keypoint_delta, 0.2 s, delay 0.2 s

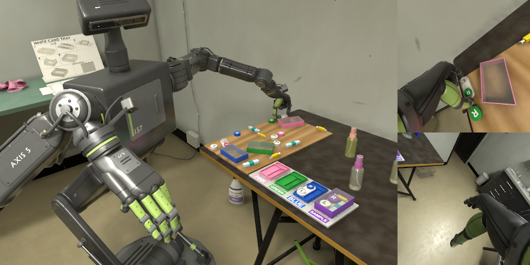R -120 370 430, 0 100 0, 85 0 -53, 96, tips 15 -12 123, 21 106 124, 4 106 125, -13 107 122, -28 104 102. L 337 594 1332, 0 100 0, -83 0 -56, 43, tips 16 -7 124, 15 -86 125, 6 -44 74, -10 -40 66, -21 -39 60. Base. Camera 620, -4 44 90, 100 8 0

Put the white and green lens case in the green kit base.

R500500500 L500500500517500512483500488t500491500i500510500m500500497r500500497l500500498 B500500500
